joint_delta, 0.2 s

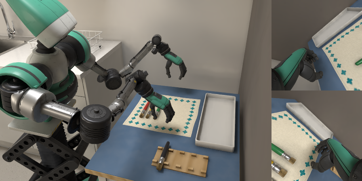R joints 88 16 -88 100 41 -88 88, 511 64 59, 1 1 -100, 100 -5 1, 41, tips 15 19 124, 21 75 125, 4 74 125, -13 74 121, -27 77 109. L joints 37 24 15 102 31 -99 -16, 553 377 110, -1 0 -100, -98 18 1, 44, tips 15 -18 124, 21 -76 125, 4 -76 125, -12 -77 122, -28 -79 109. Torso joints 205. Base. Camera 605 -842 705, -19 85 -49, 98 19 -6

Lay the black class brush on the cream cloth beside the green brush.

R497625502569506540462500t500500500i500499500m500500500r500500500l500500500 L499500500501500500500501t500501500i500500500m500500500r500500500l500500500 B500500500
